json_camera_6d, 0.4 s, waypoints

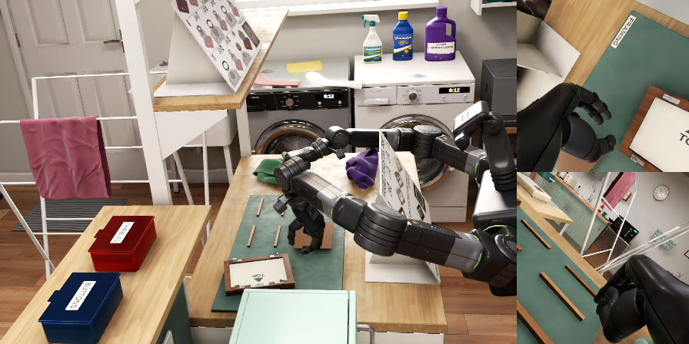R 98 36 1995, -38 88 29, -89 -26 -37, 0, tips 22 44 81, 17 48 125, 6 43 75, -10 40 66, -23 39 60. L 109 198 1631, -31 69 66, -87 -49 11, 23, tips 15 -28 124, 24 -66 125, 6 -66 125, -10 -40 66, -21 -40 59. Base. Camera 975, -9 -90 -43
{"right": {"position": [0.098, 0.036, 1.995], "rotation": [0.252, 0.397, -0.882, -0.891, -0.261, -0.372], "gripper": 0.000, "thumb": [0.022, 0.044, 0.081], "index": [0.017, 0.048, 0.125], "middle": [0.006, 0.043, 0.075], "ring": [-0.010, 0.040, 0.066], "little": [-0.023, 0.039, 0.060]}, "left": {"position": [0.109, 0.198, 1.631], "rotation": [-0.396, 0.535, -0.746, -0.866, -0.488, 0.110], "gripper": 0.023, "thumb": [0.015, -0.028, 0.124], "index": [0.024, -0.066, 0.125], "middle": [0.006, -0.066, 0.125], "ring": [-0.010, -0.040, 0.066], "little": [-0.021, -0.040, 0.059]}, "base": [0.000, 0.000, 0.000]}

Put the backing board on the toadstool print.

{"right": {"position": [0.130, 0.069, 1.926], "rotation": [0.345, 0.266, -0.900, -0.871, -0.266, -0.412], "gripper": 0.000, "thumb": [0.022, 0.044, 0.081], "index": [0.017, 0.048, 0.125], "middle": [0.006, 0.043, 0.075], "ring": [-0.010, 0.040, 0.066], "little": [-0.022, 0.038, 0.060]}, "left": {"position": [0.124, 0.170, 1.639], "rotation": [-0.819, 0.435, -0.374, -0.549, -0.784, 0.291], "gripper": 0.026, "thumb": [0.015, -0.026, 0.124], "index": [0.024, -0.067, 0.125], "middle": [0.006, -0.067, 0.125], "ring": [-0.010, -0.040, 0.065], "little": [-0.021, -0.040, 0.060]}, "base": [0.000, 0.000, 0.000]}
